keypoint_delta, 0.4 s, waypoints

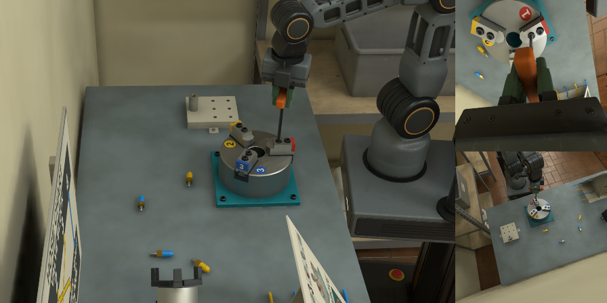R 163 930 1349, 0 100 0, 97 0 -25, 17. Base. Camera 1162, 3 63 78, 100 -5 0

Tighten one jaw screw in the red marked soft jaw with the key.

R501496500519500503479500497 B500500500
